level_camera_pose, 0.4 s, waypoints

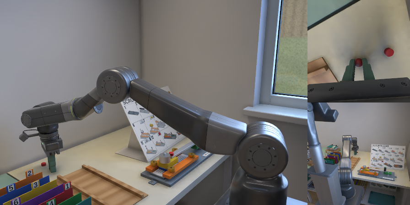R -402 494 969, 0 100 0, -52 0 85, 17. Base. Camera 508, 0 24 97, 100 1 0
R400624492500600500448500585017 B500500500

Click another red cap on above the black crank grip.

R435610496500600500451500587000
